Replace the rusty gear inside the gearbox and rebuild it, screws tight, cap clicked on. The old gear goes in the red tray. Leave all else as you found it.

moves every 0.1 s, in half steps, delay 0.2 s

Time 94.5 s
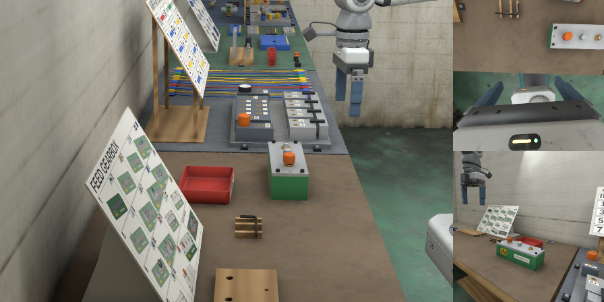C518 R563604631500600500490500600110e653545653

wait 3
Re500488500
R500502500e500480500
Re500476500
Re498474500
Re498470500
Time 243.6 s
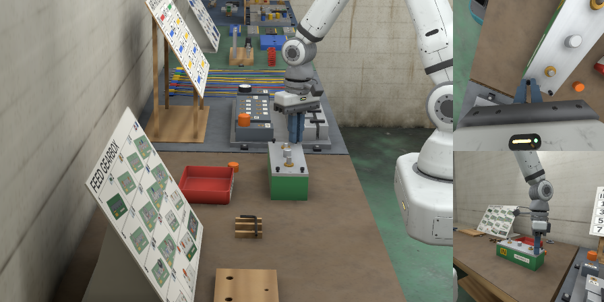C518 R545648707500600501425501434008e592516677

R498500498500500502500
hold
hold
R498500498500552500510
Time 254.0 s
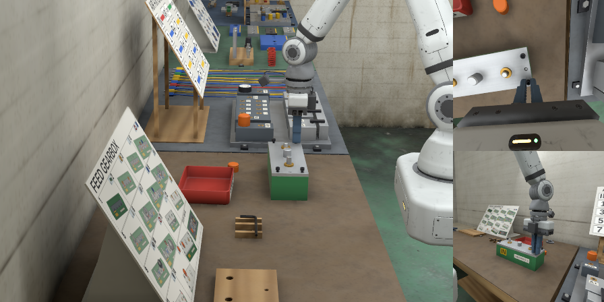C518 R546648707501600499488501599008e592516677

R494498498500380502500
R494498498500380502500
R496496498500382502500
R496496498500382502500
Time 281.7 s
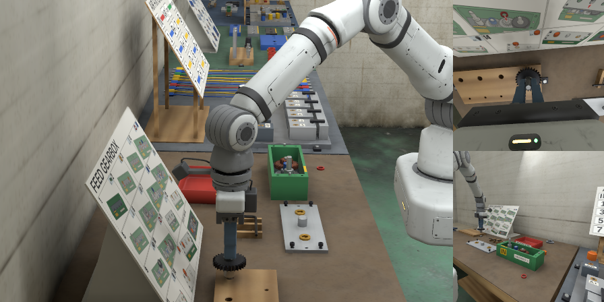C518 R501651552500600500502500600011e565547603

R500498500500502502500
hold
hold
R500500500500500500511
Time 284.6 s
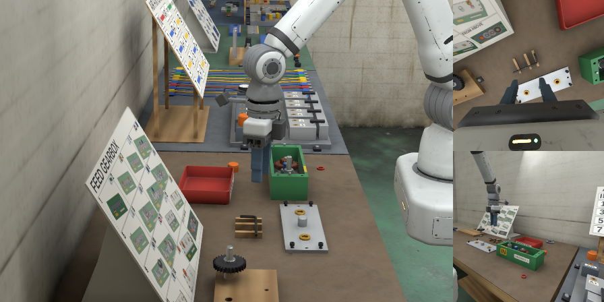C518 R519636617500600499536501593044e586516640

R529496606502514500500
R529496606502514500500
R527498608502514500500
R527502608500514500500
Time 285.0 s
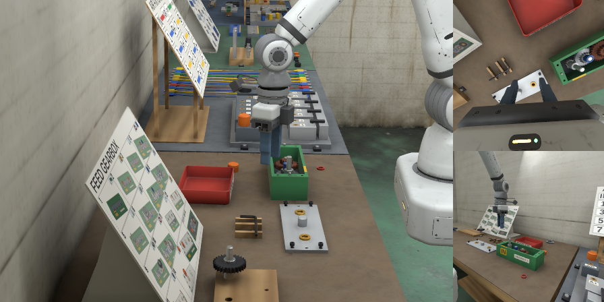C518 R526635641500600500546501589044e593513650

R529506606500514500500
R529510606502514498500
R527516606502514498500
R525524604502514500500
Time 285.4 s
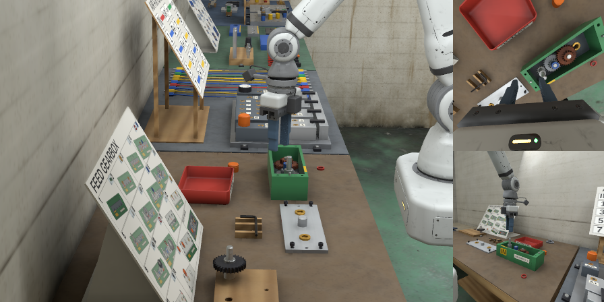C518 R532636664500600499555501584044e597511657

R523534592502514500500
R519542574502514500500
R512546546502510500500
R504542524
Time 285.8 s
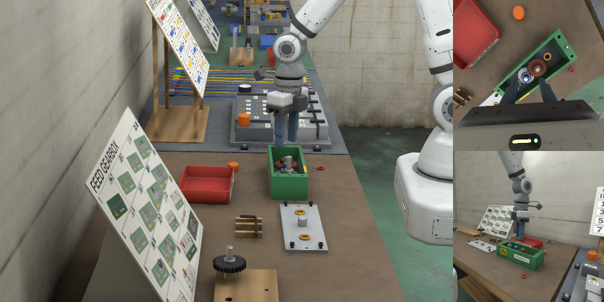C518 R537643683500600499564501577044e594513665

R500530508502502500500
R500520502
R500510500
hold
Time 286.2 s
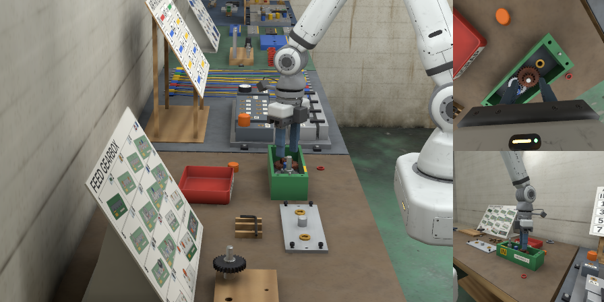C518 R538650686500600500566500575044e589515668

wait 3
R500502500
R500506500
R500514500
R498520500
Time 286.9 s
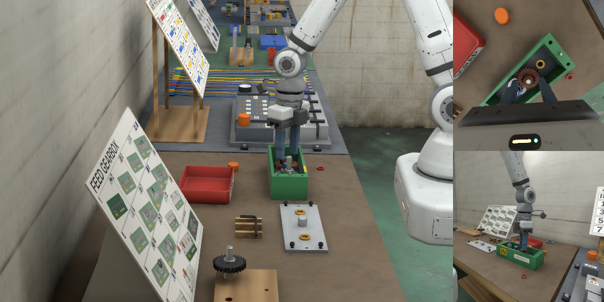C518 R538651686500600500566500575044e588516669

R498516500
R500510500
hold
hold
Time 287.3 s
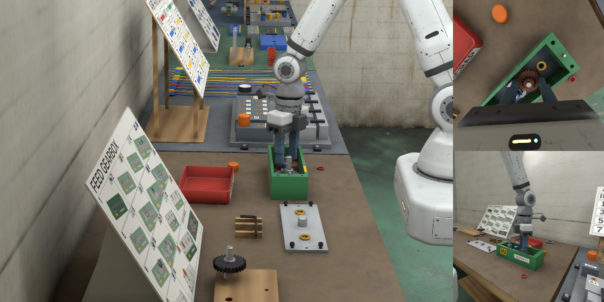C518 R537654687500600500566500575044e585517669

R500500500500500500460
R500500500500500500460
R500500500500500500460
R500500500500500500462
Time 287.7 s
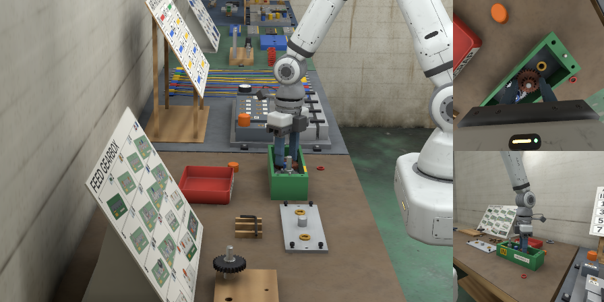C518 R538655686500600500566500575038e585517670

hold
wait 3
R500494500
R500488500
R500480500
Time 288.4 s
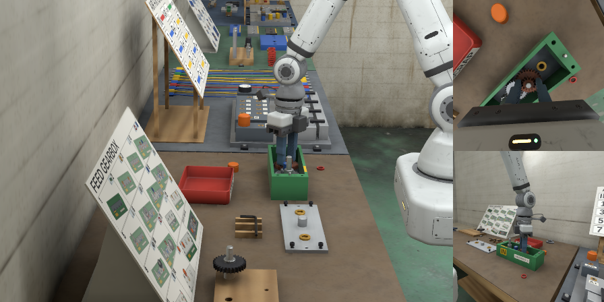C518 R538655686500600500566500575030e585517669

R500474500
R500466500
R500462500
R496464498
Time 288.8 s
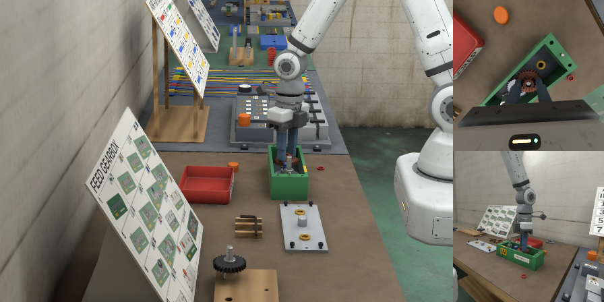C518 R538650686500600500566500575030e589515668

R486470494
R468478486
R448486476
R428492467
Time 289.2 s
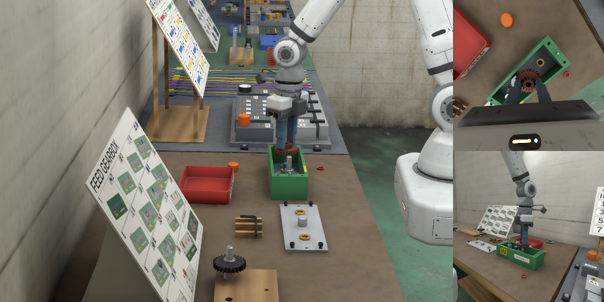C518 R536643686500600500566500575030e592514666

R416498461
R410504457
R410510457
R410518457
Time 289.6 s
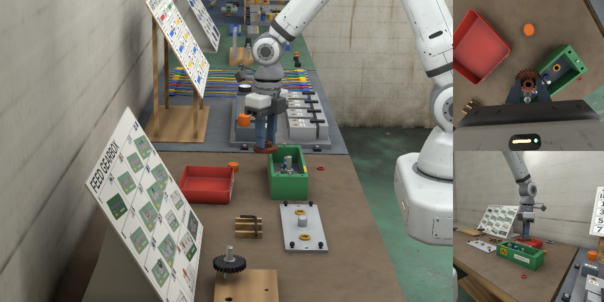C518 R519642678500600500566500575030e581518664

R412524459
R424528465
R440526471
R462520482
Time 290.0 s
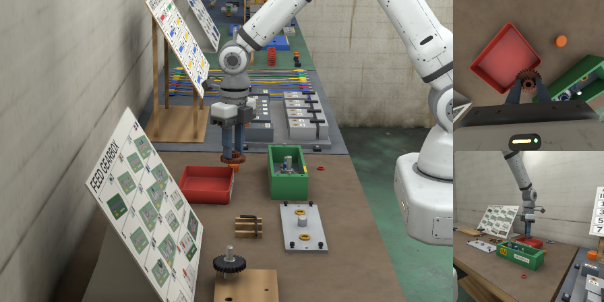C518 R500647669500600500566500575030e567527661

R482516492
R494508498
hold
hold
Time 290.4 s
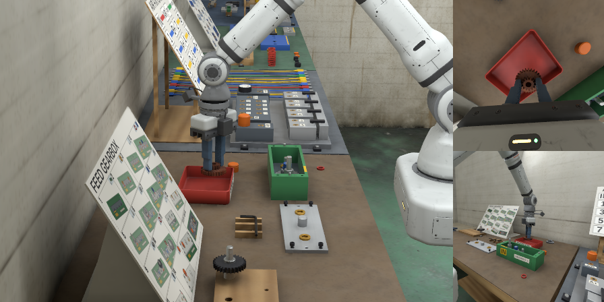C518 R493651666500600500566500575030e562531660

hold
hold
R500502498
R500506498
R498514496
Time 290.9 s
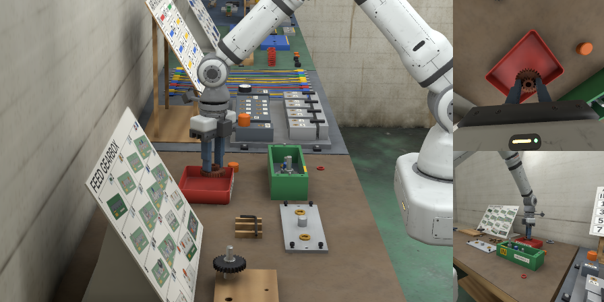C518 R493652666500600500566500575030e562531660

R498520496
R500524498
R502526500
R502526500
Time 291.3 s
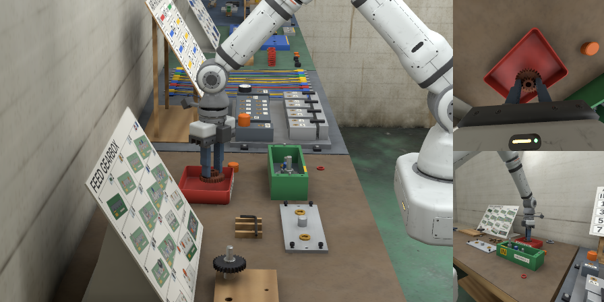C518 R493656665500600500566500575030e560533659

R500524500
R500516500
R500508500
R500502500
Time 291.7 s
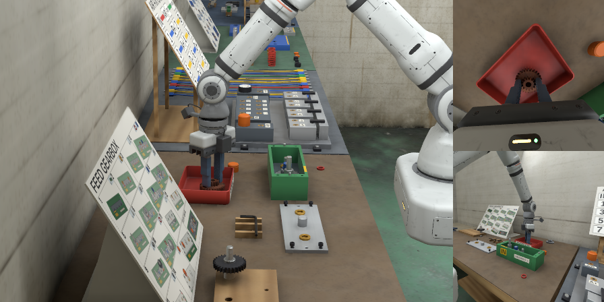C518 R493661665500600500566500575030e557536660

hold
hold
R500502500500500498511
hold
R502502500500500500500
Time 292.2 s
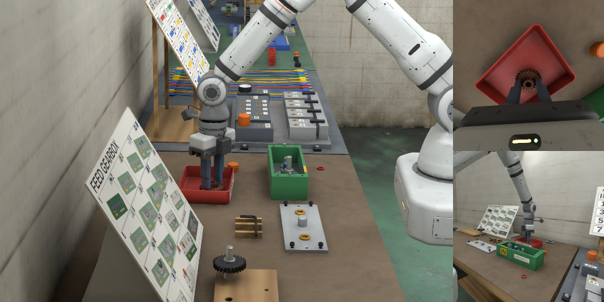C518 R492662665500600500566500575030e557536660

hold
R500498500
hold
hold
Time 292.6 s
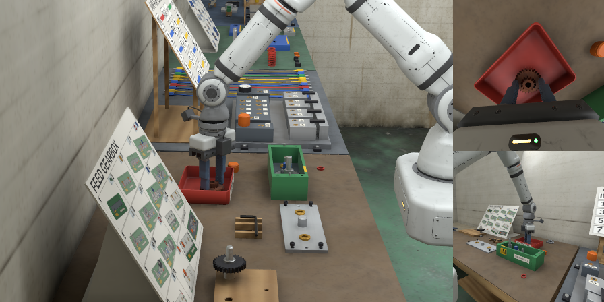C518 R493662665500600500566500575041e557536660

hold
R500488500
R500478500
R500470500
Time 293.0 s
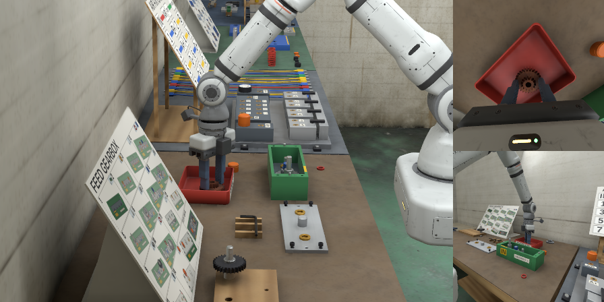C518 R493661665500600500566500575041e557536660

R500468500500500500503
R496470502500496500500
R490474508500494500500
R472480518500488500500
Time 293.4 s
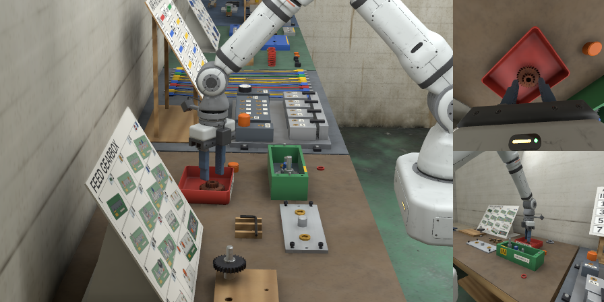C518 R492654665500600500565500576044e560533659

R452484530500482500500
R434488539500478498500
R422492547500478500500
R416498549500478500500
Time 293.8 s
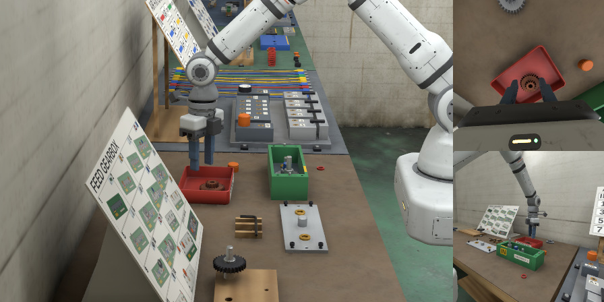C518 R482651671500600500555500584044e556537662

R414502551500478500500
R414510549500476502500
R418518547502476502500
R430526543502478500500
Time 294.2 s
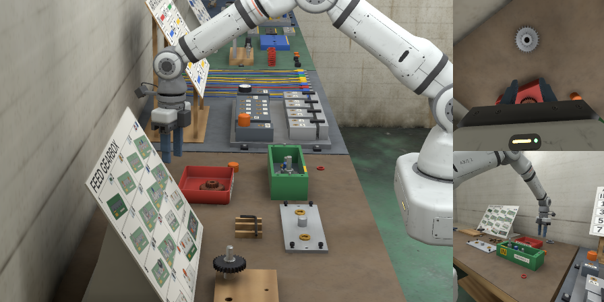C518 R463651682500600499539500592044e545551668

R444532533500480500500
R464528522500486502500
R482518510500492502500
R494506504500496502500
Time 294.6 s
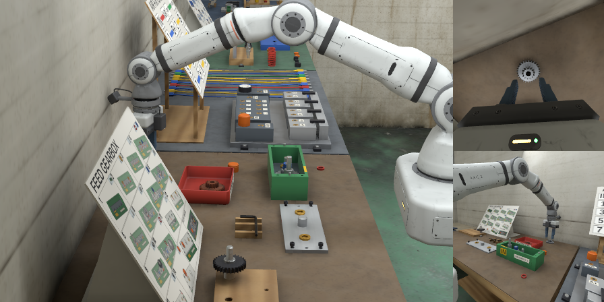C518 R451657689501600500526500597044e537568672

hold
hold
hold
hold
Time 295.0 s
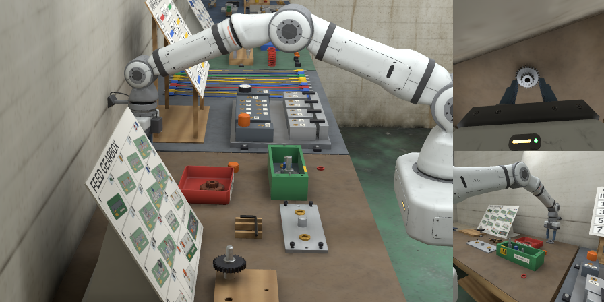C518 R450658690500600500524500597044e536569672

R498500498500494500500
R498500498500488500500
R496504500500486500500
R496506500500488500500
R498514500500492500500
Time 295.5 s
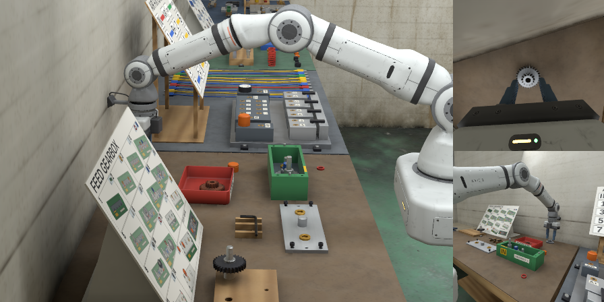C518 R450658690500600500518500598044e536570672

R500520500
R502518500
R502510500
hold
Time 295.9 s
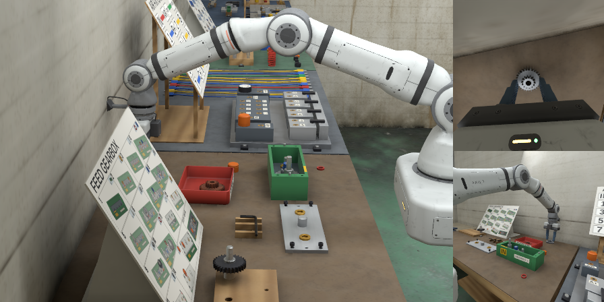C518 R449662690500600500514500599044e535572672

R500500500
R500500500500500500460
R500500500500500500460
R500498500500500500460
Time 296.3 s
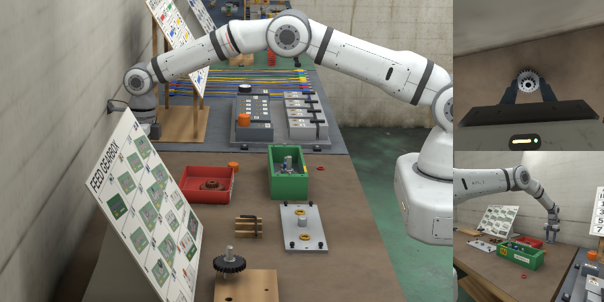C518 R449663690500600500514500599044e535573672

R500498500500500500465
hold
hold
hold
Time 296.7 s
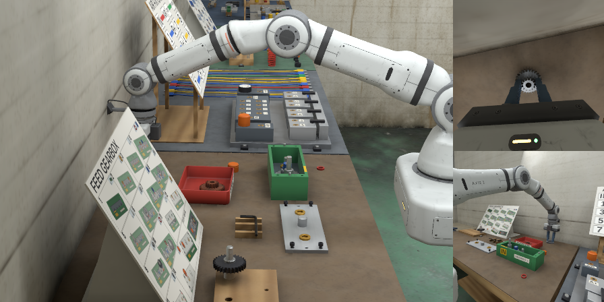C518 R449663690500600500514500599030e535573672

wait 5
R502490500
R502480500
R506470500500502500500
R514466500500504500500
R532462498500510500500
R554462496500514500500
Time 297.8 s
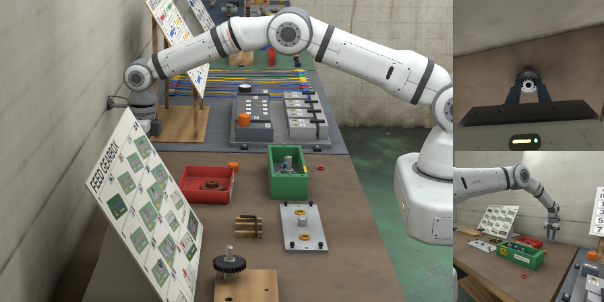C518 R450659690500600500515500599030e537568672

R576462497500516500500
R588464497500516500500
R594468497500516500500
R596474497500516498500
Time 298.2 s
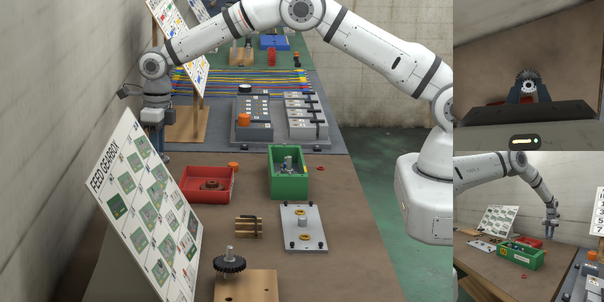C518 R463651689500600500525500597030e547549671

R596478497500516498500
R594482497500514498500
R594484497500514498500
R594486497500516498500
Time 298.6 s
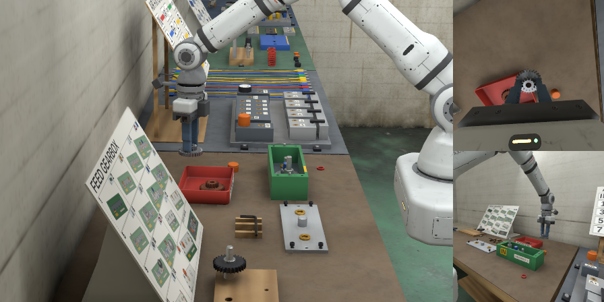C518 R484646688500600500536500593030e561534670

R596488497500516500500
R596490497500516500500
R596492497500516498500
R594496497500516498500
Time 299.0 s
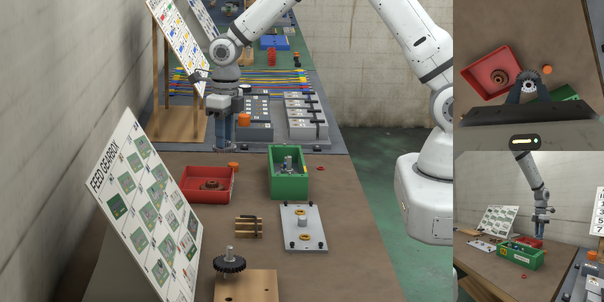C518 R505644688499600500547500588030e575523669

R594498497500516500500
R592498497500516500500
R580502497500516498500
R562506499500514498500
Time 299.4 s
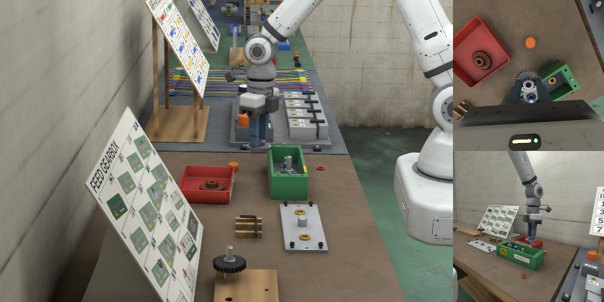C518 R526643687499600500557500582030e588516667

R538510498500510498500
R520512498500506500500
R508508500
hold
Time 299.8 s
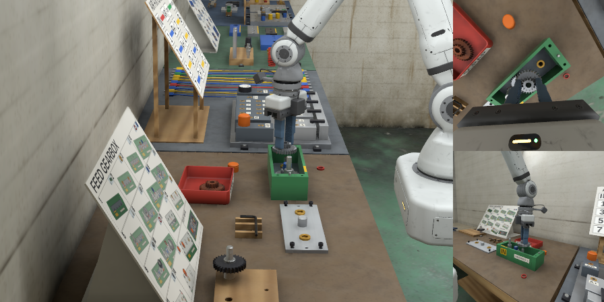C518 R537645686500600500565500576030e592514667

hold
hold
hold
hold
R500502500500502500500
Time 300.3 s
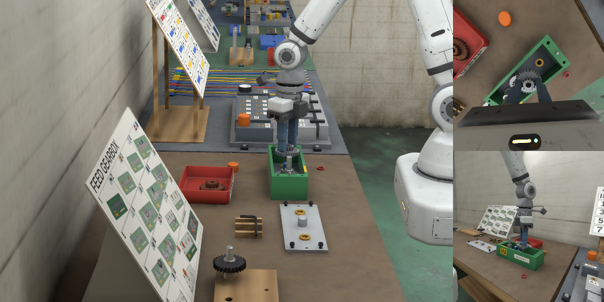C518 R538646687500600500565500576030e592514667

R500504500500504500500
R500510500
R500516500500502500500
R500520500500502500500
R500518500
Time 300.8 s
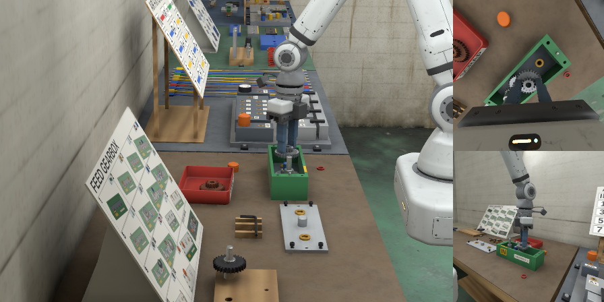C518 R538648686500600500567500575030e590515668

R500514500
R500508500
R500506500
R502506500
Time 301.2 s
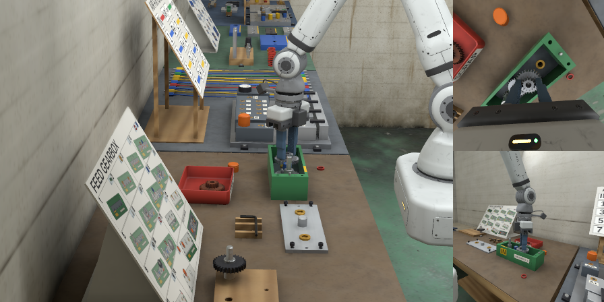C518 R538652687500600500567500574030e587516669

R502508500
R500508500
R500508500
R500506500
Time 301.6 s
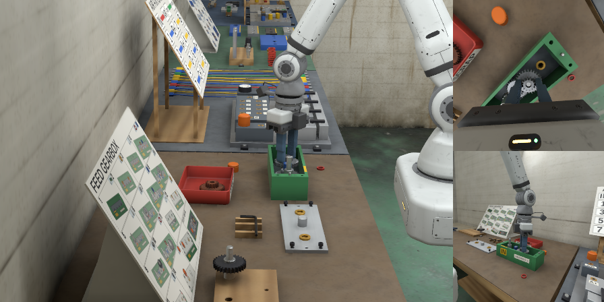C518 R538653687500600500567500574030e585517669

hold
hold
hold
R500500500500500500510
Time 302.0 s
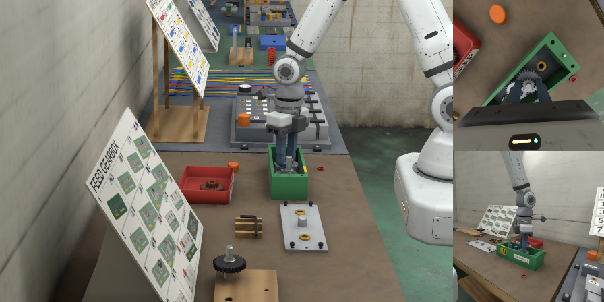C518 R538655687500600500567500574030e584518669

hold
hold
hold
hold
hold
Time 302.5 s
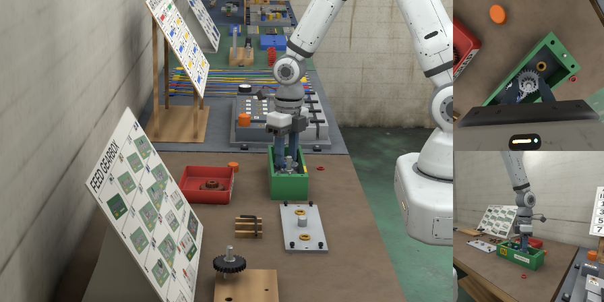C518 R538655687500600500567500574040e584518670

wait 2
R502488500
R502478500
R500468500
R498462498500500500488
R498458494
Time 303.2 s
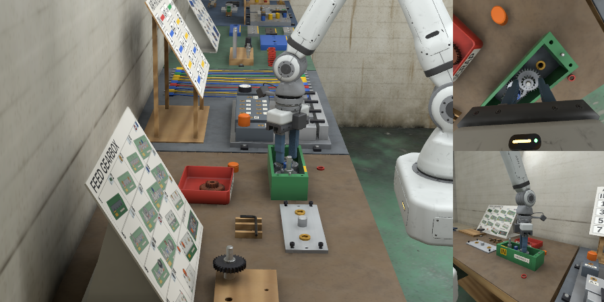C518 R538652687500600500567500574040e588516668

R498456486500496500500
R490458464500490500500
R483464440500488500500
R477472416500486500500
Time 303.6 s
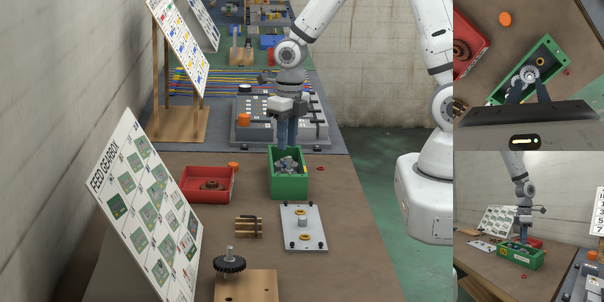C518 R537642684500600500566500576028e595512664

R473480400498484498500
R471488394498484498500
R471492394498486500500
R473496394498486500500
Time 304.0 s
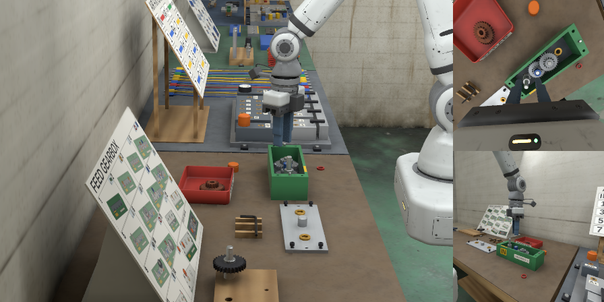C518 R532637665500600500557499582028e596512657

R471500392498484500500
R471504392498484500500
R471504392498486500500
R471504392498486502500
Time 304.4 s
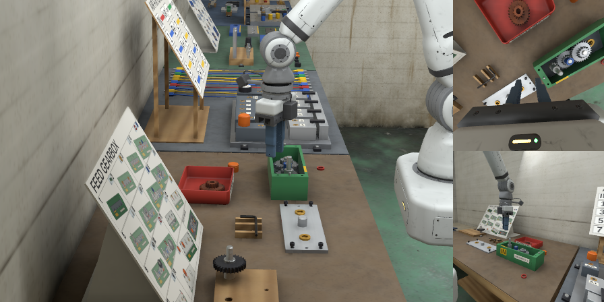C518 R526636642500600500547499588028e591513649

R471506392498484502500
R471506394500484500500
R469506394500486500500
R469508392498486500500
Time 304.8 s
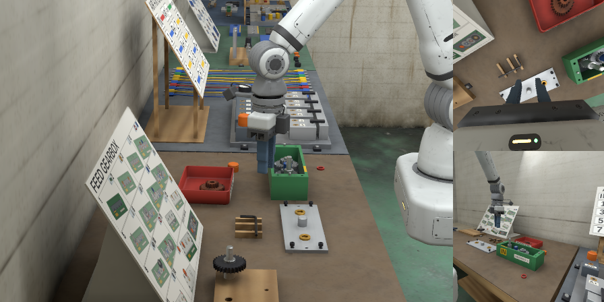C518 R520637619500600500537500593028e585517639

R471508392498484500500
R471506394498484500500
R471506394498486500500
R471508394498486500500
